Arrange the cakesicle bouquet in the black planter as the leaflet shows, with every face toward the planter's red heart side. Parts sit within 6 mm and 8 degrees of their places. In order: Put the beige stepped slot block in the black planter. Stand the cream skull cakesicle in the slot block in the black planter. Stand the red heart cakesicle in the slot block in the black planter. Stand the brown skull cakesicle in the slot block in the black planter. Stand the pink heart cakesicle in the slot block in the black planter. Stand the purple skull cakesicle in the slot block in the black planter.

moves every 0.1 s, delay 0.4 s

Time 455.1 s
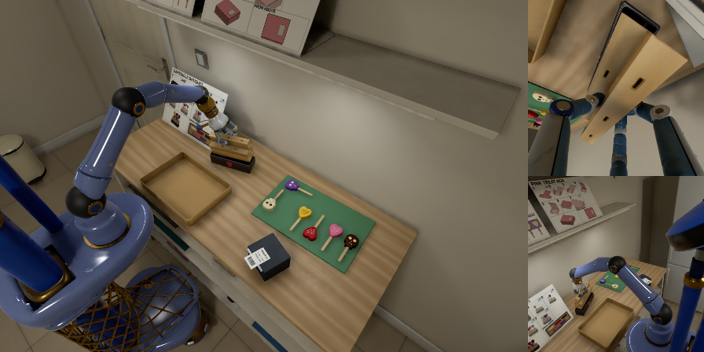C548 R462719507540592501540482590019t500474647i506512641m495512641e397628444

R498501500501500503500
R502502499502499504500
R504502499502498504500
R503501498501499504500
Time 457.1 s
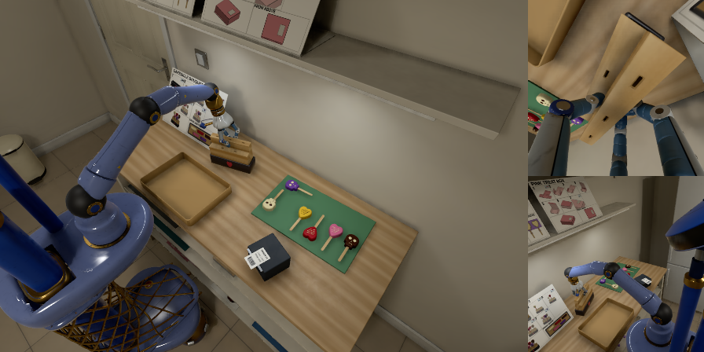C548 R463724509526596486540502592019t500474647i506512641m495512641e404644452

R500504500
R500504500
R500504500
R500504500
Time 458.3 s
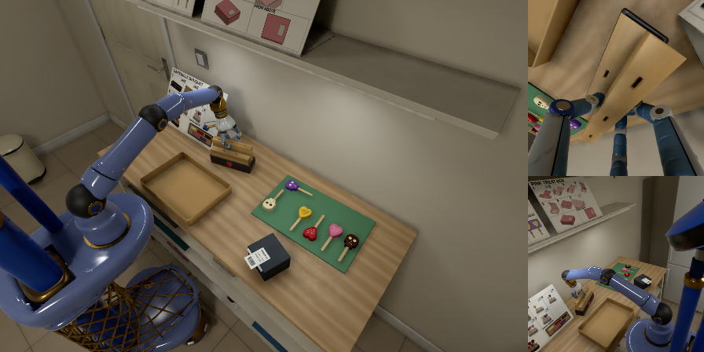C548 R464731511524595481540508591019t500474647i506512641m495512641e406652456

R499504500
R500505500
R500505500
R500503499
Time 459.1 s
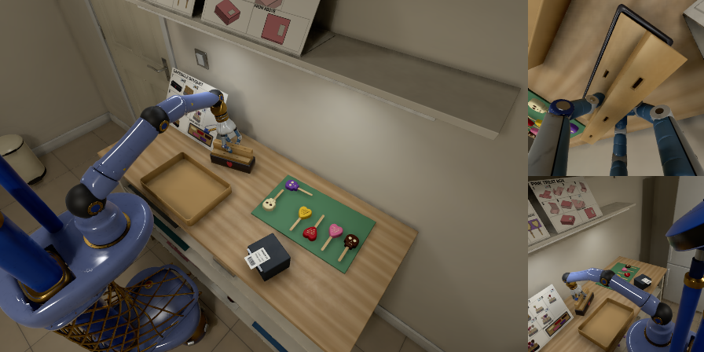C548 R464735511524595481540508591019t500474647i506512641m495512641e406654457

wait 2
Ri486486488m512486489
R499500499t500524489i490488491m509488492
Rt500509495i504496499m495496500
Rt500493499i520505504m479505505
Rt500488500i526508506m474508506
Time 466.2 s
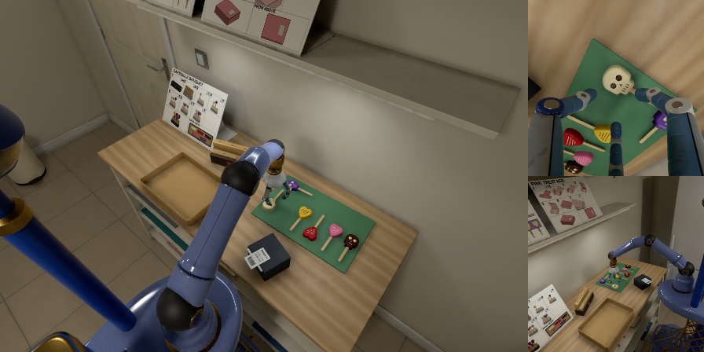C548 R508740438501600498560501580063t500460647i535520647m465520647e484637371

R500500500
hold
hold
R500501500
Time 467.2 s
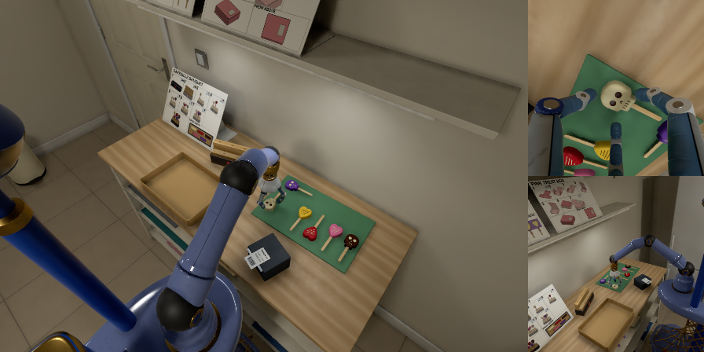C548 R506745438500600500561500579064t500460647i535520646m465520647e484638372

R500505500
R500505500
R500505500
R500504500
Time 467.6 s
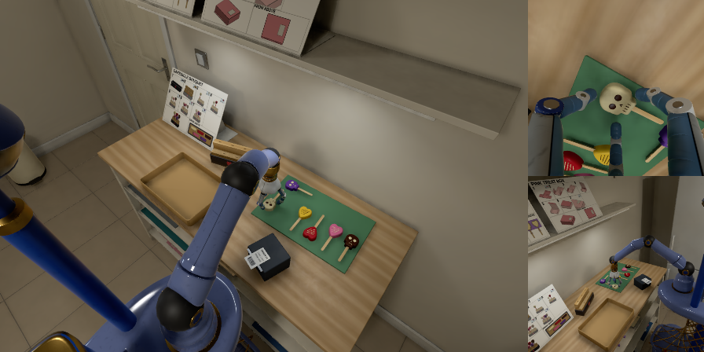C548 R505747438499600500562501579064t500460647i535520646m465520647e485639373

R500504500
R500505500
R500505500
R500505500
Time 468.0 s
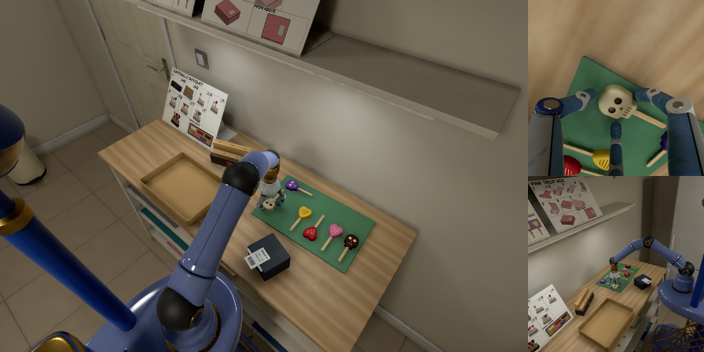C548 R505749438499600500562500579064t500460647i535520646m465520647e485641374

R500505500
R500505500
R500500500
hold
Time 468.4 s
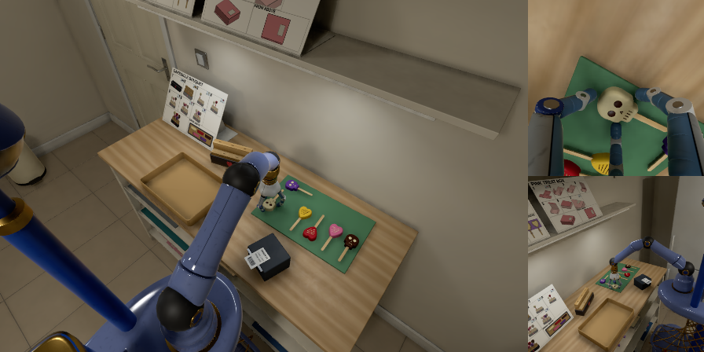C548 R505751438499600500562500579064t500460647i535520646m465520647e485642374

hold
hold
hold
Rm500500501
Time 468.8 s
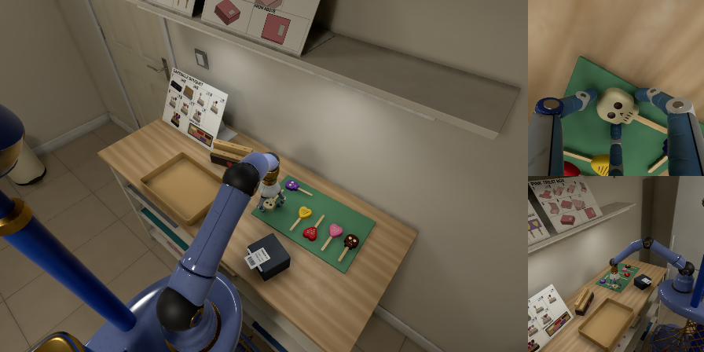C548 R505752438500600500562500579064t500460647i535520646m465520646e485642375

Rt500503500i497499500m503499500
Rt500505500i492496500m507496500
Ri495497500m504497500
Rt500505500i496498500m504497500
Rt500505500i496498500m504497500
hold
Rt500501499i498499499m502499499
Rt500505498i493496497m508496497
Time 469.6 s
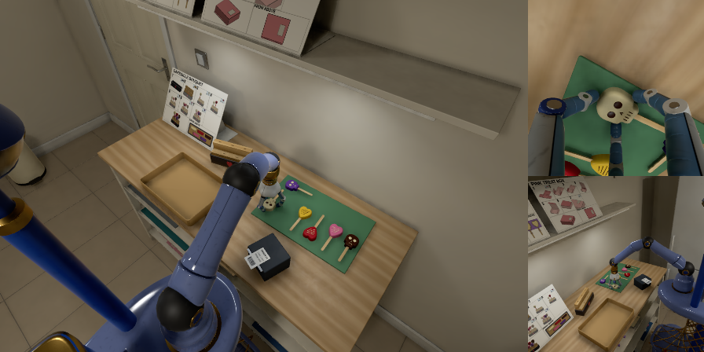C548 R506751438500600500562500579054t500465646i530517647m468518647e485642375

Rt500510497i488492496m513493496
Rt500511497i486491495m515491495
Rt500511497
R500497500
R499489500501501501500m514492496
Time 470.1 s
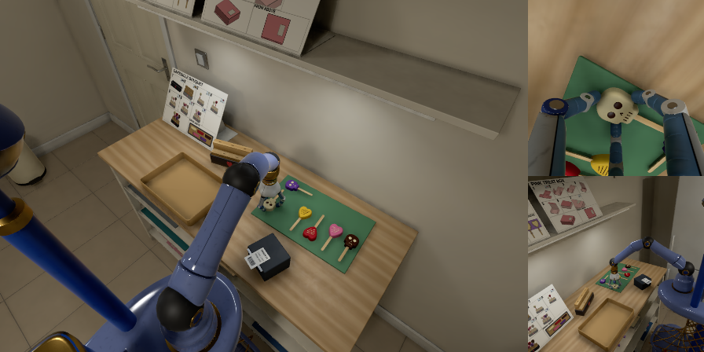C548 R505752438500600500562500579051t500467646i528516646m469518646e485642375

R496482502501504502500
R491480508502509504500
R485481514503513506500
R481483518504515507500
R478484519505516508500
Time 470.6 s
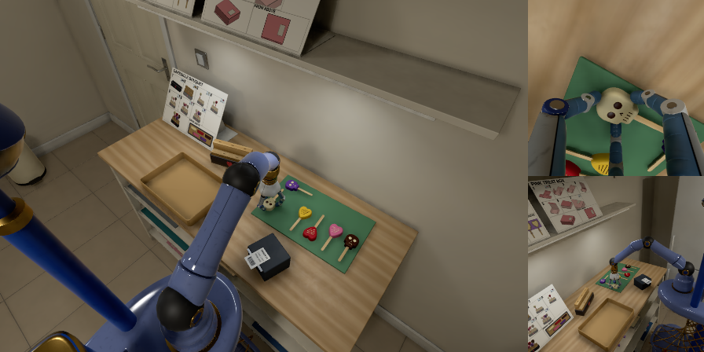C548 R505749439499600501563500578050t500468646i528516646m470517646e485640373

R476483522506516508500
R474483524506516508500
R472482526506516508500
R471481527507516508500
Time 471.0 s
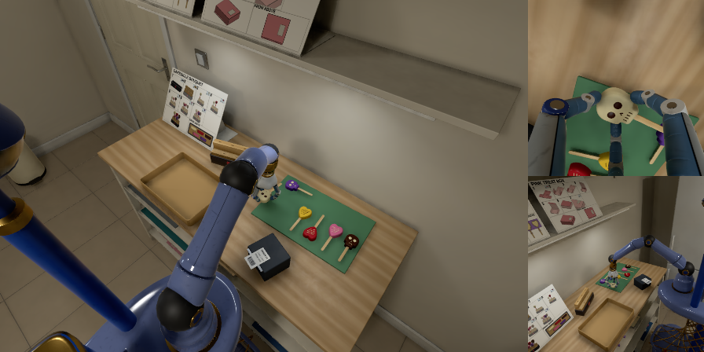C548 R498741445491599507577503564050t500468646i528516646m470517646e483638373

R470480528507516508500
R469479529508516508500
R469478530508516508500
R470477530508516507500
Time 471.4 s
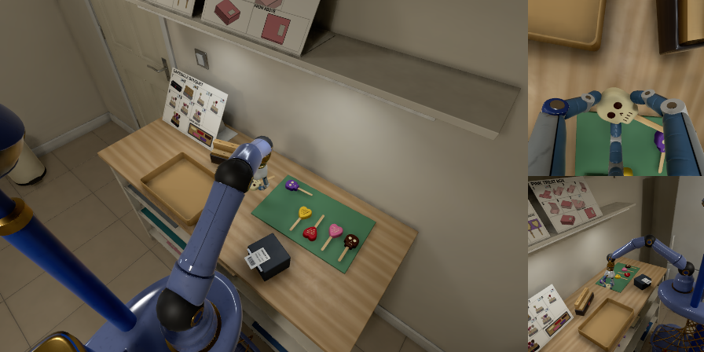C548 R486733457483597519590508544050t500468646i528516646m470517646e479636373

R471477530509515507500
R472477529509515508500
R475478527509515508500
R477479526510515507500
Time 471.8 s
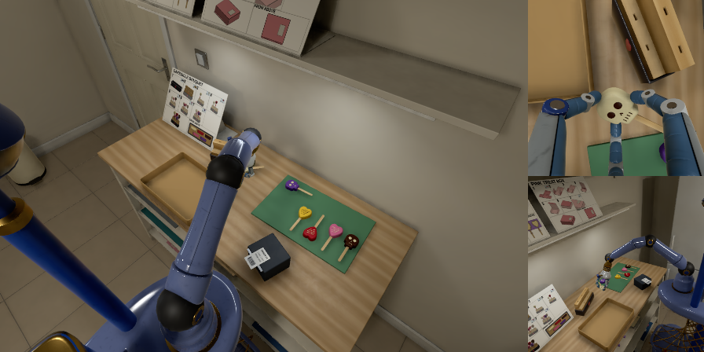C548 R473724470478591534597515522050t500468646i528516646m470517646e473634375

R480480523510515507500
R482482521510514508500
R485484520510514508500
R487485518511514508500
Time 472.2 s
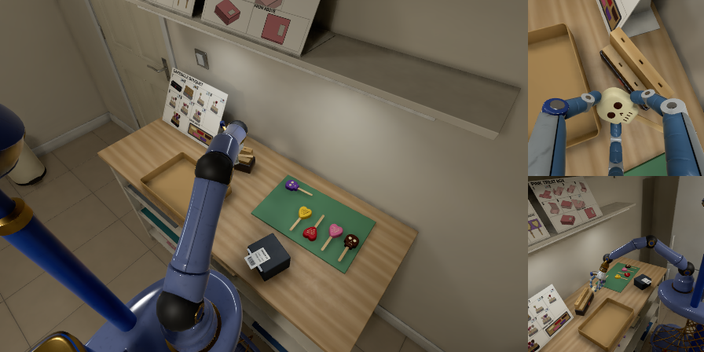C548 R461714483479583551597524502050t500468646i528516646m470517646e466632376

R489486516511514507500
R490487514511514507500
R491489513511514508500
R493491512511514508500
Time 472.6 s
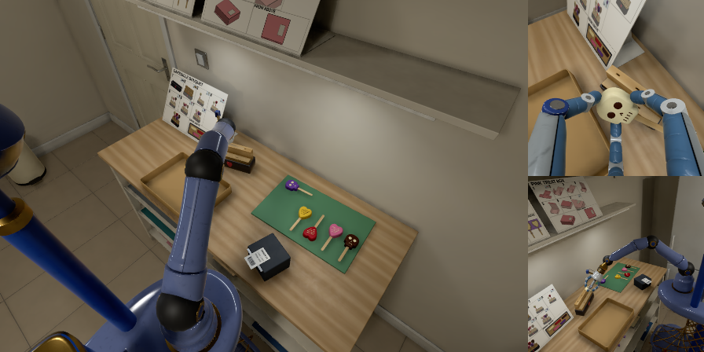C548 R454706493482573566592536485050t500468646i528516646m470517646e461631375

R494491511511513508500
R495492510511513509500i486493496
R495493509512512509500
R495495509512512509500
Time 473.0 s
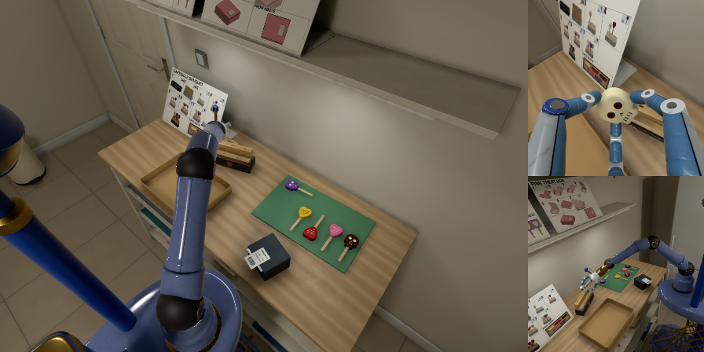C548 R450701500490559580583550474050t500468646i528516646m470517646e457630376

R497496508512512509500e498508507
R498496508512512509500e497509507
R498497507511511510500
R499497506511511510500
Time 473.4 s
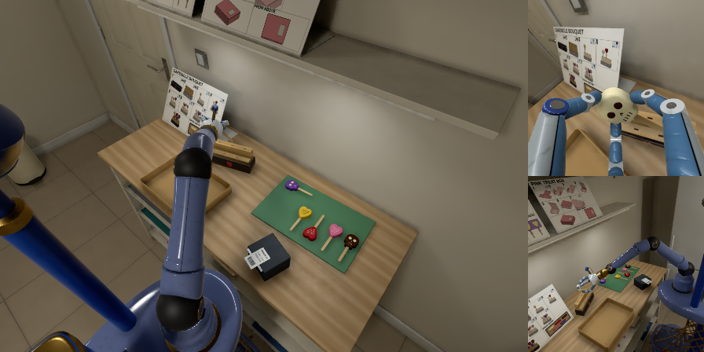C548 R448697505499544590569565469050t500468646i527516646m470517646e457632377

R499498506512511510500
R499499506512511511500
R499500505512510512500
R499501505512509512500
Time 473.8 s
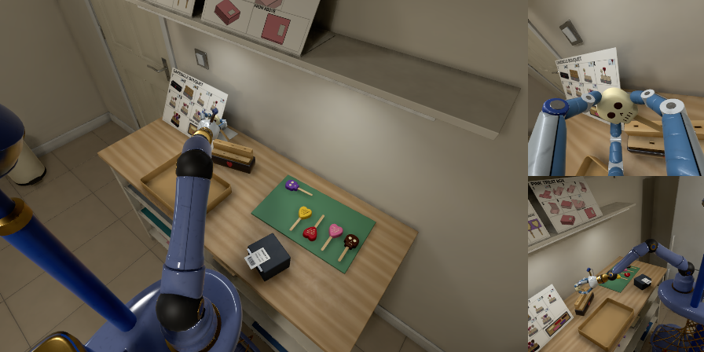C548 R447695509510529595553579470050t500468646i527516647m470517646e456636380

R500501505511509512500
R501502504511509512500
R502503503511509512500
R501505503511508513500
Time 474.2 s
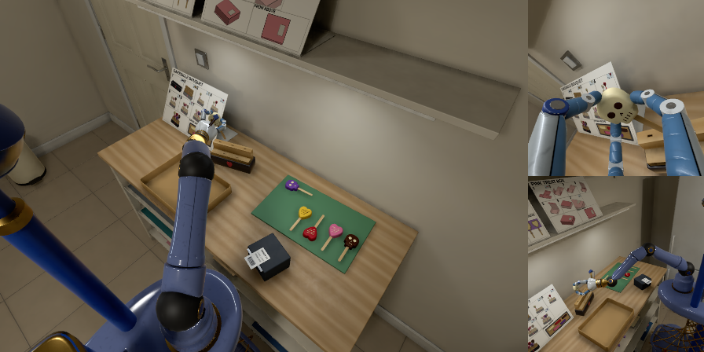C548 R447694511522515596534591478050t500468646i527516647m470517646e455643385

R501506503509507512500
R501507502507505510500
R501509501505503507500
R500509500503502503500
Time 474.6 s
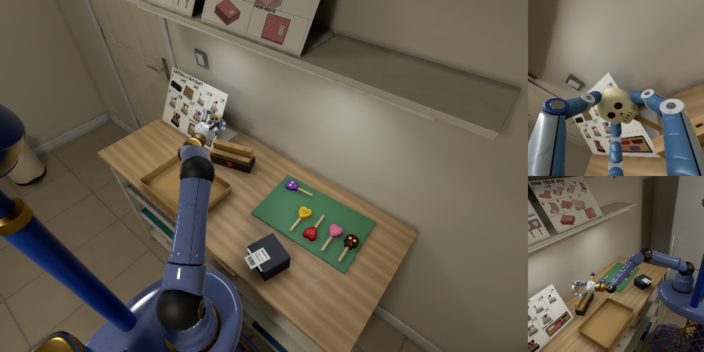C548 R448695513533504594514599491050t500468646i527516647m469517646e453651389

R500505500
hold
R500500500500500500500
R500500500
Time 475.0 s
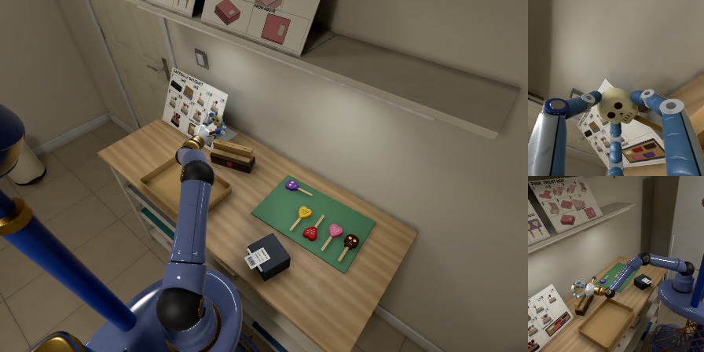C548 R448699514539500592501600500050t500468646i527516647m469517646e452657392

Ri486494495m515492495
hold
hold
hold
hold
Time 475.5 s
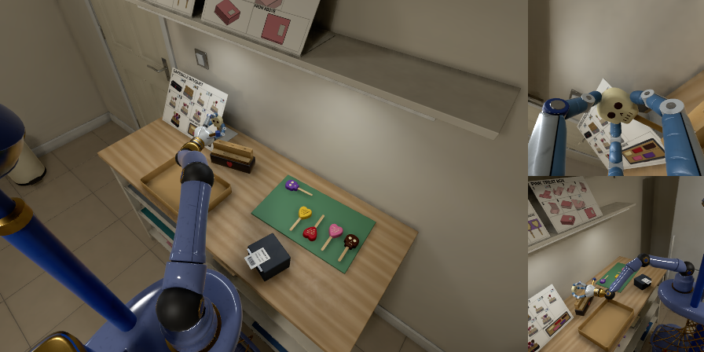C548 R448699514540499592501600500049t500468646i527516647m469517646e452658392

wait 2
R500501499
R501502498499500500500
R501503498499500499500
R500503498499500499500
R500504499
R500504499
R501504500
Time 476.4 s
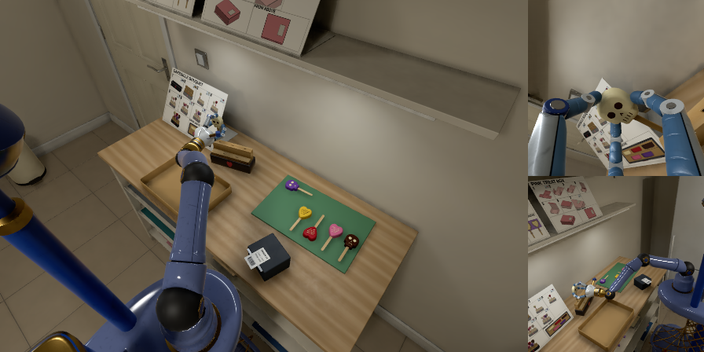C548 R449700513540500592501600499049t500468646i527516647m469517646e452658392

R500504500
R500504500
R500504499
R500505499
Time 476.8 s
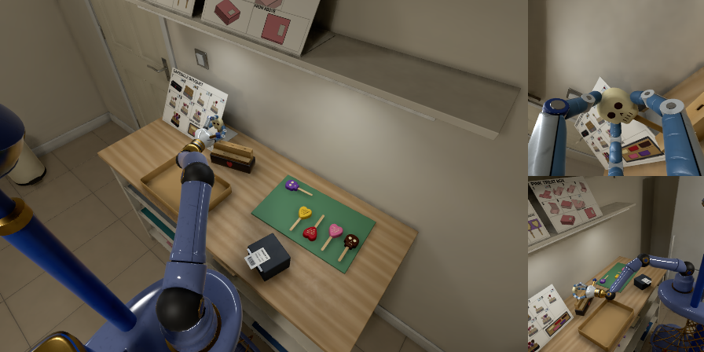C548 R449702513540500592502600499049t500468646i527516647m469517646e452658392

R500505500t500509497m515493495
R500505500
R500505500
R500505500
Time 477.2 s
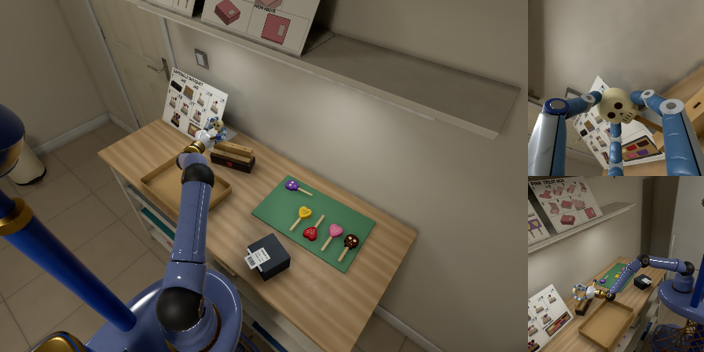C548 R448704513540500592502600499049t500468646i527516647m469517646e452660392

R500505500
R500505499
R500505499
R500505500
